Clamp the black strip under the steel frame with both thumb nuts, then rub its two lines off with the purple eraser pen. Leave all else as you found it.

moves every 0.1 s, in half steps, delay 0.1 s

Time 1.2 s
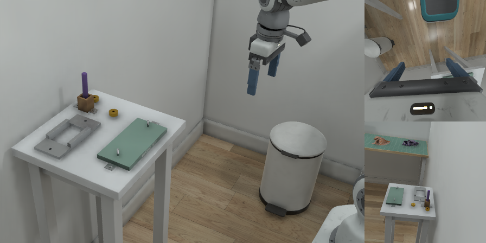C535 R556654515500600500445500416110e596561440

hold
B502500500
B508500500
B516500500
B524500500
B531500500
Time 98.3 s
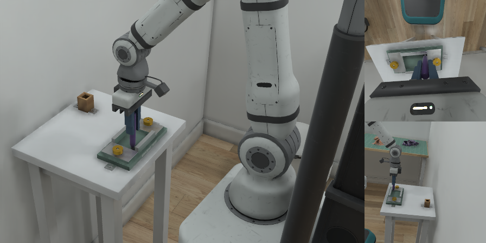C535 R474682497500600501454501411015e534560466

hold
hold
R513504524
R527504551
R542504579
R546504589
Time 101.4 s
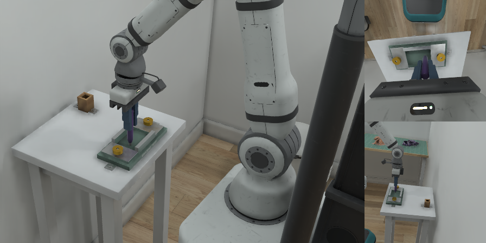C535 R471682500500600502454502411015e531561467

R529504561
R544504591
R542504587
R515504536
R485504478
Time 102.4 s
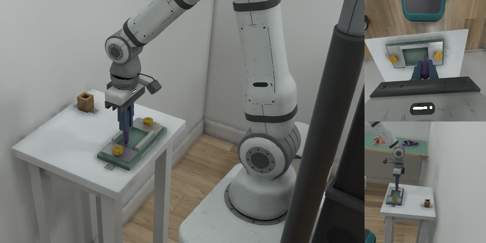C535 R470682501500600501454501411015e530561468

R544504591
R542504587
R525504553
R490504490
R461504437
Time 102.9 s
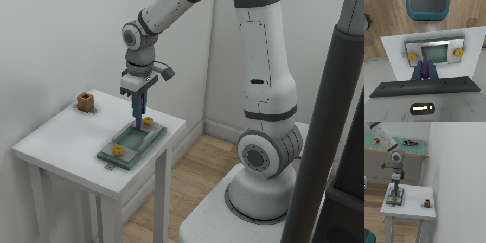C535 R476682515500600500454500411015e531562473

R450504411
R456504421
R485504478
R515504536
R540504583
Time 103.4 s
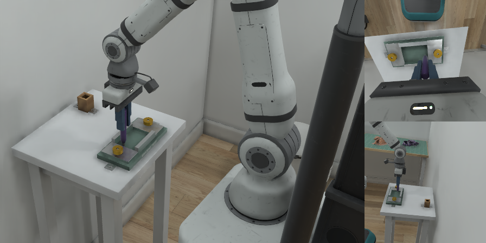C535 R469682505500600500454500411015e529562470

R548504595
R529504559
R500504506
R467504447
R448504411
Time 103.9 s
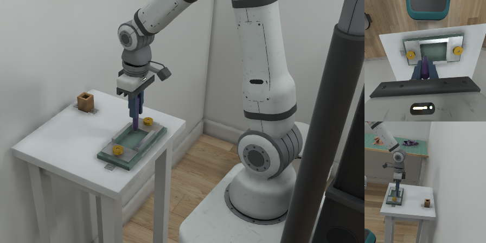C535 R473682512500600501454501411015e529562472

R456504421
R477504459
R507504524
R534504573
R540504585
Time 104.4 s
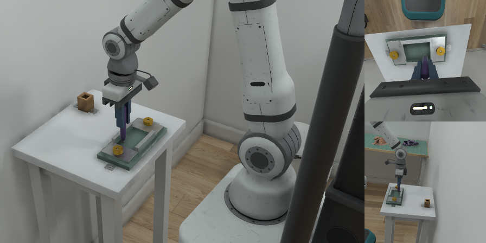C535 R470682509499600499454499411015e528562472

R532504567
R517504536
R508504516
hold
hold
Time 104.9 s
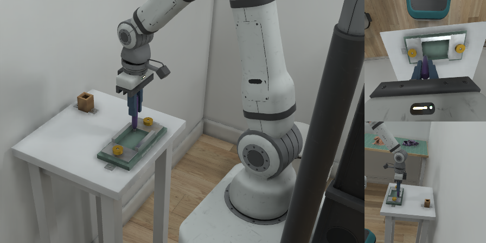C535 R474682518500600500454500411015e529563475

R489504478
R475504449
R460504421
R454504413
R475504449
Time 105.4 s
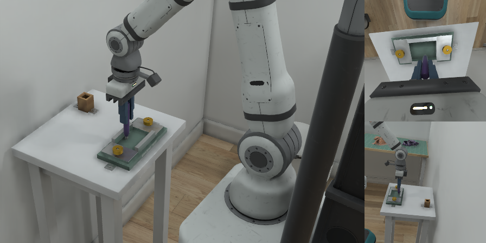C535 R467682504500600502454502411015e527562470

R506504504
R537504561
R552504591
R544504575
hold
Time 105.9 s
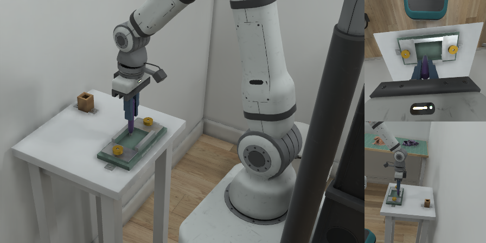C535 R474682517499600499454499411015e529563474

R487504468
R462504419
R458504409
R470504433
R500504492
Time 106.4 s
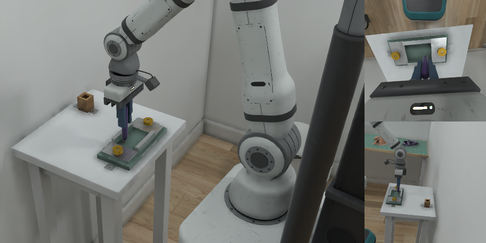C535 R467682502500600502454502411015e528562469

R531504549
R550504585
R550504587
R525504541
R496504484
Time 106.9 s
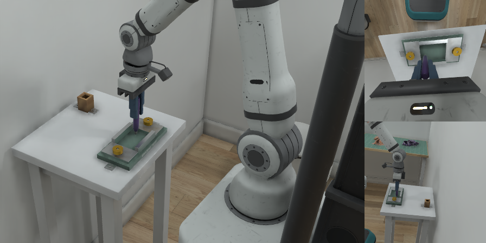C535 R476682517499600499454499411015e530562474

R468504429
R454504403
R468504427
R493504474
R523504539
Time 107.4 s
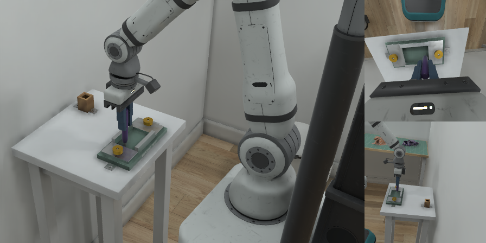C535 R469682501500600501454501411015e530562468

R548504583
R550504587
R535504557
R502504494
R473504439
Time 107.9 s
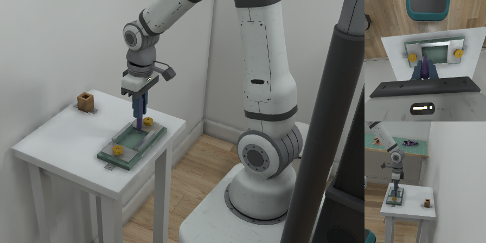C535 R477682515500600500454500411015e532562472

R458504409
R460504413
R487504466
R517504524
R542504573
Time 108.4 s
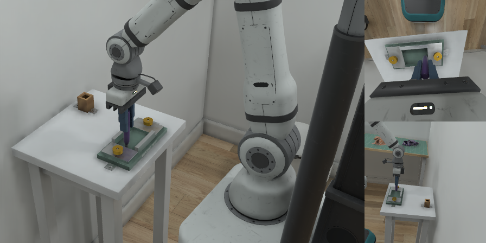C535 R472682503500600500454500411015e531561469

R554504593
R539504563
R512504512
R479504451
R458504409
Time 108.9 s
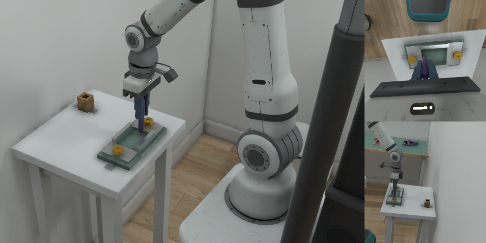C535 R477682511500600501454501411015e532561471

R460504413
R477504447
R510504512
R538504565
R552504587
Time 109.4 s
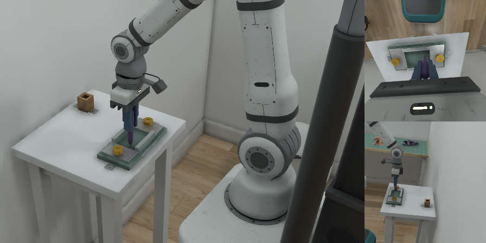C535 R475682505499600500454499411015e533561469

R546504577
R517504522
R485504466
R462504419
R454504403
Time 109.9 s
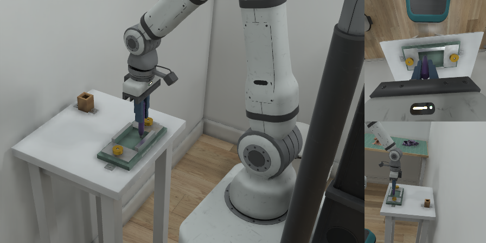C535 R477682506500600501454501411015e533561469

R475504439
R502504494
R533504555
R552504591
R546504579
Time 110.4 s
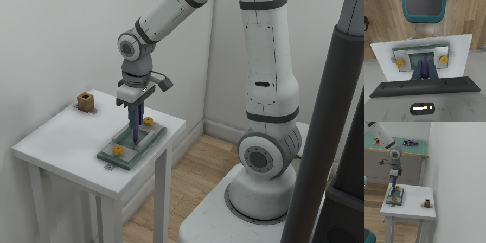C535 R479682509499600499454499411015e534561470

R527504539
R493504476
R468504427
R460504415
R470504433
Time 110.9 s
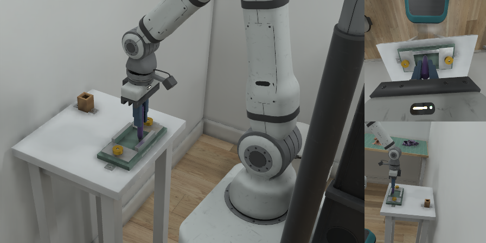C535 R477682502500600502454502411015e534560467

R483504464
hold
hold
R500504498
R502504502
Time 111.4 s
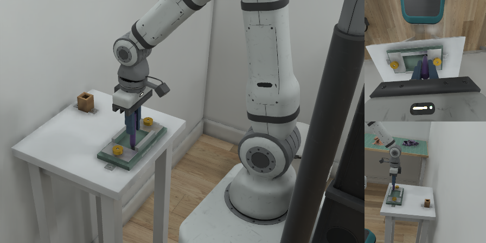C535 R475682497500600501454501411015e534560466

R513504522
R527504549
R540504577
R546504589
R527504551
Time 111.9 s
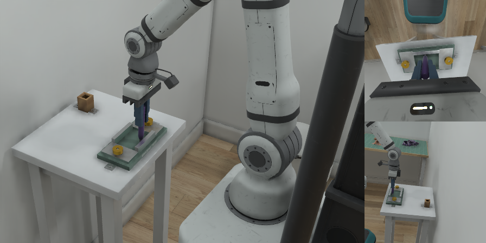C535 R482682511499600499454499411015e535561470

R496504496
R465504439
R448504407
R458504425
hold
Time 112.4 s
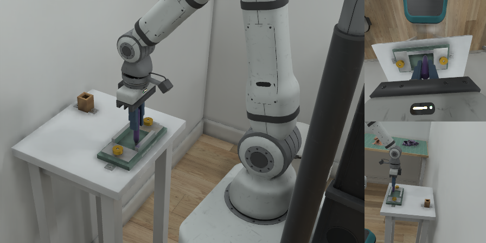C535 R475682499501600502454502411015e534560466

R513504532
R538504581
R544504591
R532504567
R500504508
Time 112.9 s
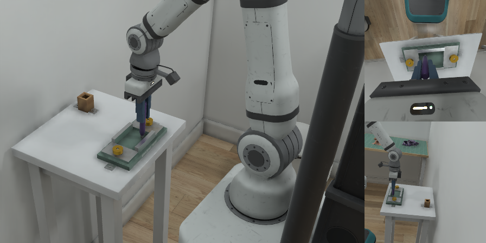C535 R481682514499600499454499411015e534561471

R471504451
R452504415
R452504413
R477504459
R506504516
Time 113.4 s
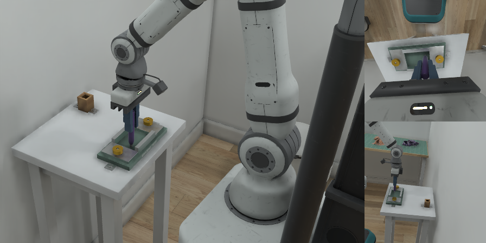C535 R473682499500600501454501411015e532561467

R532504571
R548504597
R536504573
R509504524
R477504463
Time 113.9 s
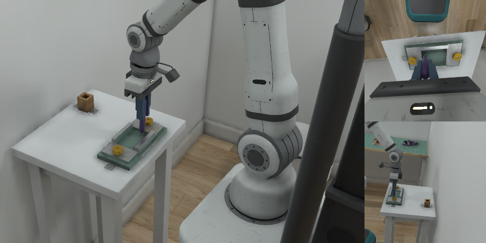C535 R480682514500600500454500411015e533561472

R452504419
R452504413
R467504441
R500504504
R529504561
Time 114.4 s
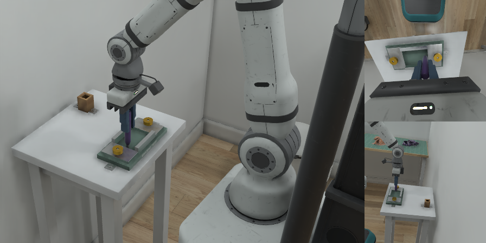C535 R471682501500600501454501411015e531561468

R544504591
R542504587
R515504536
R485504478
R458504427
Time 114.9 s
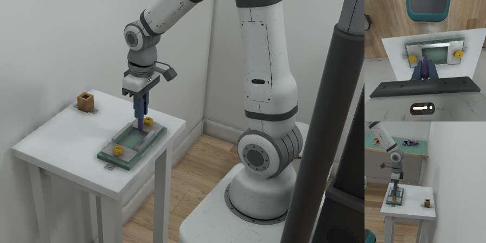C535 R477682513500600501454501411015e532562472

R448504405
R463504437
R490504488
R521504549
R544504591
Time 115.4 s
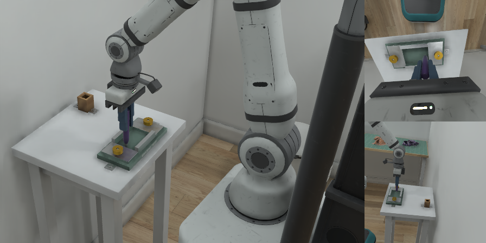C535 R471682505500600500454500411015e530562470

R542504587
R525504553
R490504490
R461504437
R450504411
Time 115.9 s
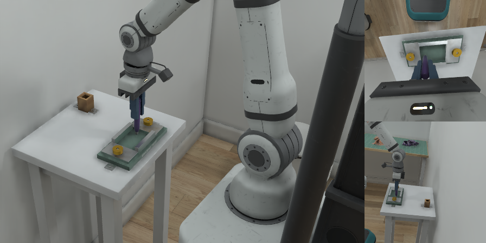C535 R473682510500600501454501411015e530562471

R456504421
R487504478
R515504536
R540504583
R546504595
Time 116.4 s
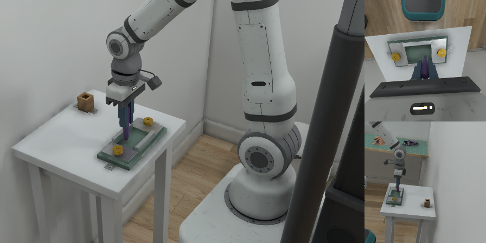C535 R472682509499600499454499411015e530562472

R529504559
R500504506
R469504447
R448504411
R456504421
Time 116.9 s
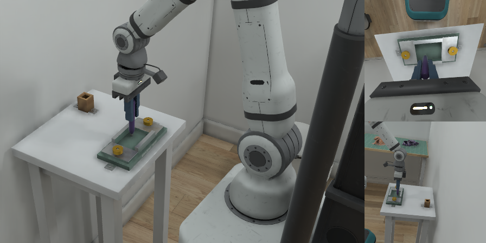C535 R469682507500600501454502411015e528562471

R477504459
R509504524
R532504573
R540504585
R532504567
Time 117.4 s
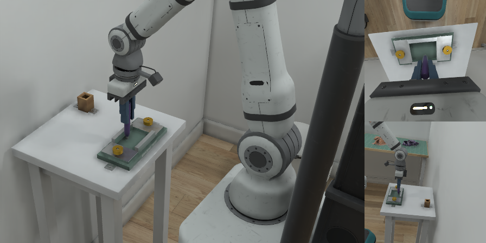C535 R472682514499600499454499411015e529563473

R519504536
R508504516
hold
hold
R489504478
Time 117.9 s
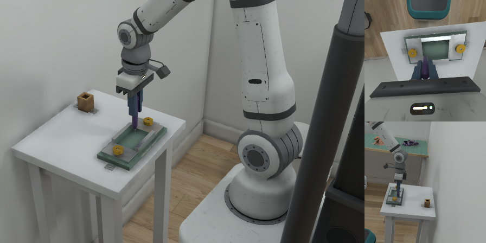C535 R474682518500600500454500411015e529563475

R473504449
R458504421
R454504413
R477504449
R506504504
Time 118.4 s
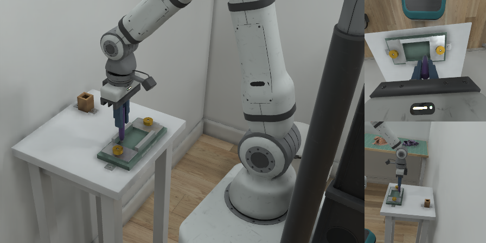C535 R466682502500600502454502411015e527562470

R537504561
R552504593
R544504575
R521504531
R489504468
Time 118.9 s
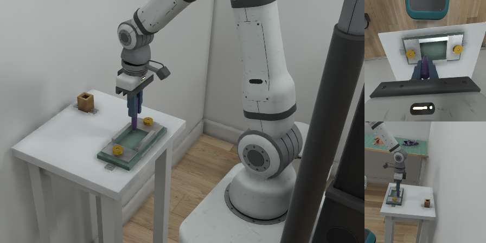C535 R474682517499600500454499411015e529562474

R464504419
R456504409
R470504431
R500504492
R531504549
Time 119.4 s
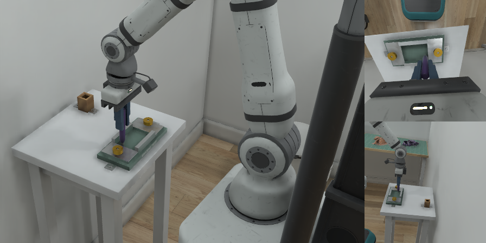C535 R468682502500600501454501411015e528562469

R550504587
R550504587
R525504541
R494504484
R468504429
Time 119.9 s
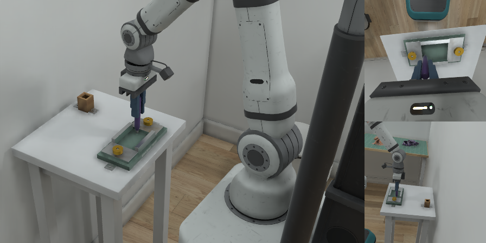C535 R475682515500600501454500411015e530562473

R454504403
R468504427
R493504476
R525504537
R548504583
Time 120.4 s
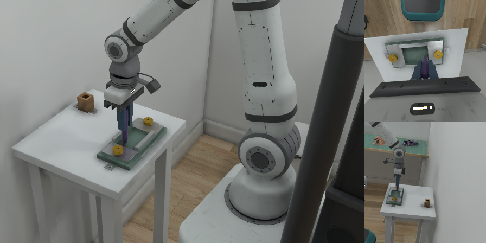C535 R471682504500600500454500411015e530562469

R550504587
R535504557
R502504494
R471504439
R456504409
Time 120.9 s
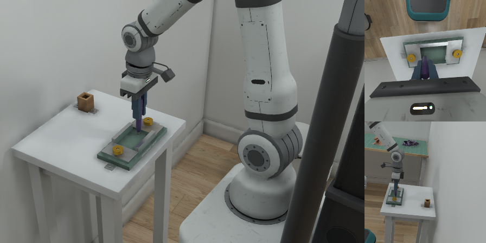C535 R475682510500600501454501411015e531561471

R460504413
R487504466
R517504522
R544504573
R554504593
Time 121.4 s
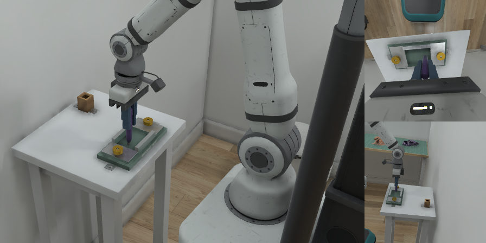C535 R474682507499600499454499411015e532561470

R539504563
R512504514
R479504451
R458504409
R460504413
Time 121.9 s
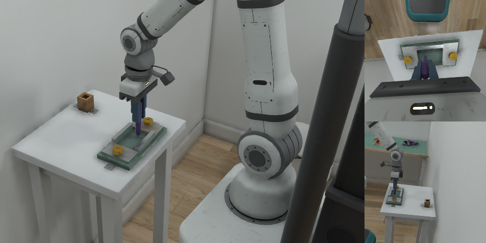C535 R474682505500600502454501411015e532561469

R477504447
R510504510
R538504565
R552504589
R546504577
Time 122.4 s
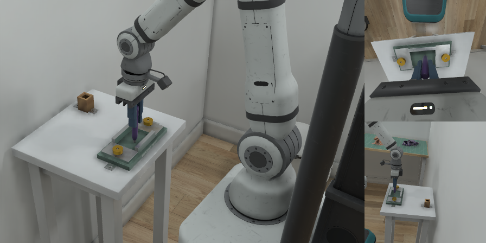C535 R478682510499600499454499411015e533561470

R517504522
R487504466
R462504419
R454504403
R473504439
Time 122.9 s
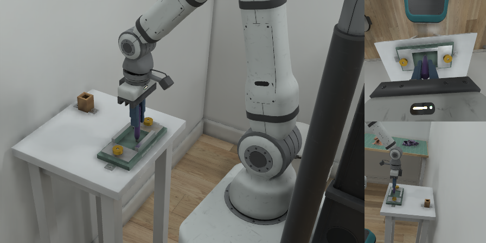C535 R474682501500600502454502411015e533561467

R502504494
R533504555
R552504589
R546504579
R527504541
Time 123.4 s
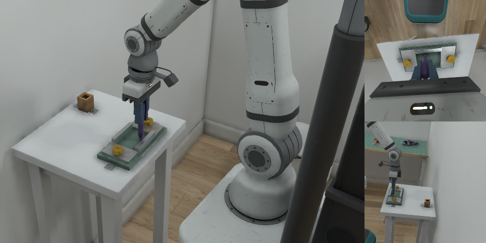C535 R481682512499600499454499411015e535561471

R493504478
R468504427
R460504413
R470504431
R483504464
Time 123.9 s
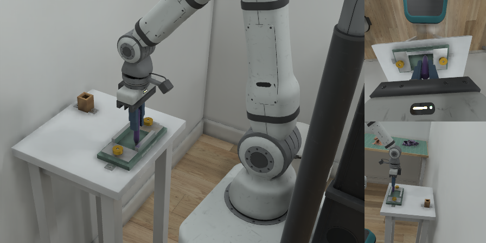C535 R475682499500600502454502411015e534560466

R494504486
hold
hold
R511504522
R527504549
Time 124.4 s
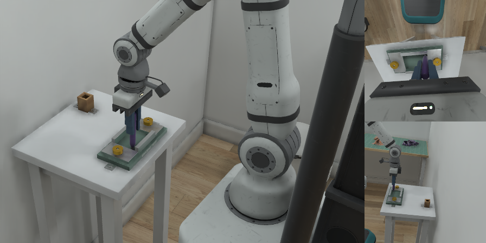C535 R475682499500600500454500411015e534560466

R542504579
R546504589
R525504551
R496504496
R465504439
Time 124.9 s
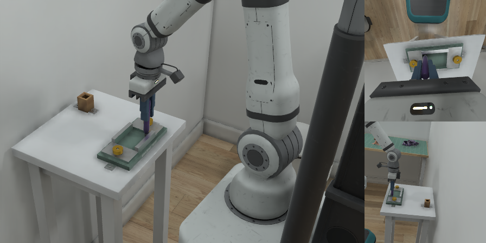C535 R482682512500600500454500411015e535561470

R448504407
R460504425
R483504468
R513504532
R536504581
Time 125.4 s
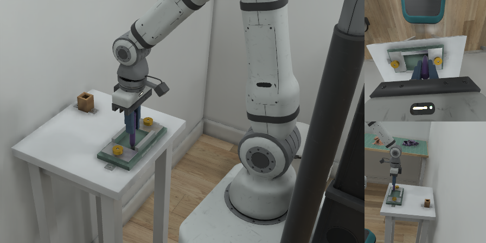C535 R475682501500600500454500411015e534560467

R544504591
R534504567
R502504508
R469504451
R452504415
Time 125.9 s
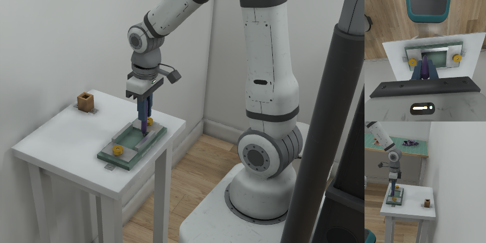C535 R479682509500600501454501411015e534561470

R452504413
R477504459
R506504516
R532504571
R546504597
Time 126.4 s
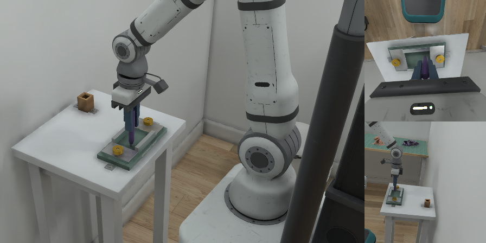C535 R476682505499600499454499411015e533561469

R534504573
R511504526
R479504463
R454504419
R450504413
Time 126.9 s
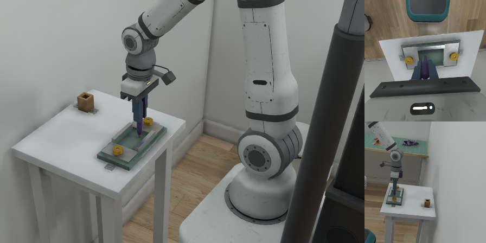C535 R475682506500600501454501411015e532561469

R467504441
R500504504
R529504561
R544504591
R542504587
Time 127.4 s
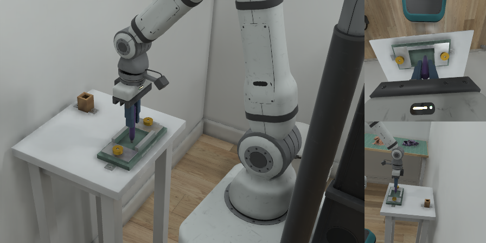C535 R476682510499600499454499411015e532561471

R515504534
R485504478
R458504427
R448504407
R463504437
